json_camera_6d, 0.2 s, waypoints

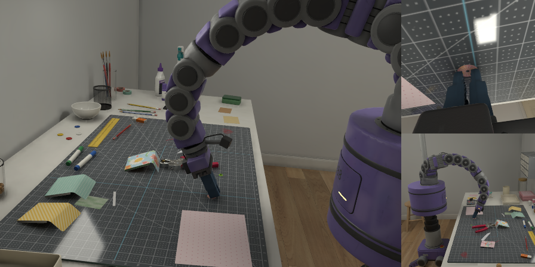R 36 159 1002, 37 88 29, 8 -34 94, 9. Base. Camera 524, 7 -93 -35
{"arm": {"position": [0.036, 0.159, 1.002], "rotation": [-0.925, 0.325, 0.198, 0.079, -0.345, 0.935], "gripper": 0.009}, "base": [0.000, 0.000, 0.000]}

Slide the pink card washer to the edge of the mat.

{"arm": {"position": [0.041, 0.161, 1.003], "rotation": [-0.923, 0.329, 0.200, 0.080, -0.345, 0.935], "gripper": 0.010}, "base": [0.000, 0.000, 0.000]}
